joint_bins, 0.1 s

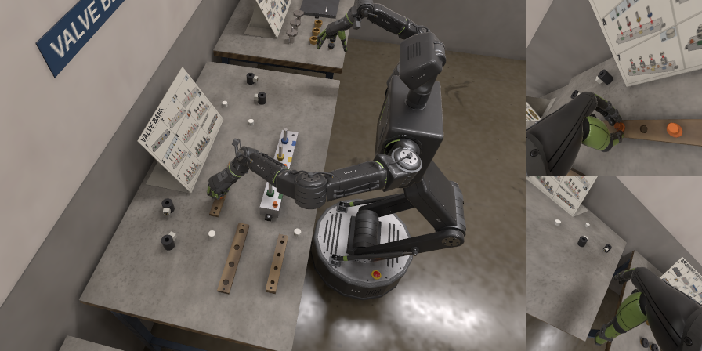R joints 106 105 -76 118 -88 82 -167, 335 -472 218, -1 0 -100, 100 0 -1, 96, tips 15 -12 123, 23 106 124, 6 106 125, -10 40 66, -21 39 60. L joints 100 37 -117 79 60 -61 86, 638 285 39, 4 3 -100, -86 -50 -5, 14, tips 15 -31 124, 24 -60 126, 6 -61 126, -10 -40 66, -21 -39 60. Torso joints 350. Base. Camera 281 1034 1212, 15 -59 -80, -97 -24 -1

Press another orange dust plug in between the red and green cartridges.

128 128 128 128 128 128 128 255 128 128 128 128 128 128 128 128 128 128 128 128 128 128 128 128 128 128 128 128 128 128 14 128 127 128 128 129 128 128 129 128 128 128 128 128 128 128 128 128 128 128
